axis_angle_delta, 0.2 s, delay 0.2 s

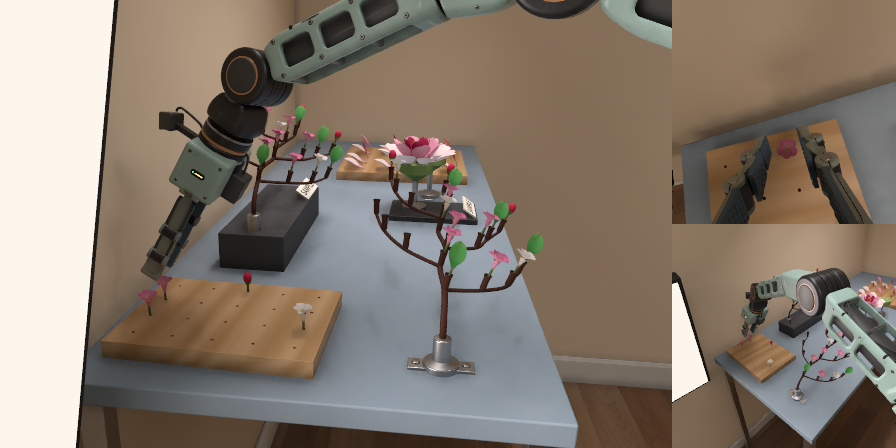R 822 -172 88, 51 -2 -86, -2 -100 1, 35. Base. Camera 472 582 401, 14 -94 -31, -99 -15 1

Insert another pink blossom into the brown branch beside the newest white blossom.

position: -0.1 -0.1 -2.2; rotation: 0.39 0.75 -0.54 0.1
base: 0.0 0.0 0.0
